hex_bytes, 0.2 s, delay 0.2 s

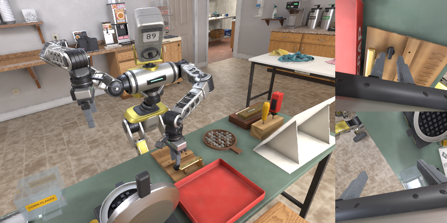R -302 337 631, 0 100 0, 27 0 -96, 110. L -10 605 672, 0 100 -1, -54 0 84, 26. Base. Camera 671, -4 47 88, 100 8 0

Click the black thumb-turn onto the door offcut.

8008008008008008000008007FF8337F37FD80EC38800800800
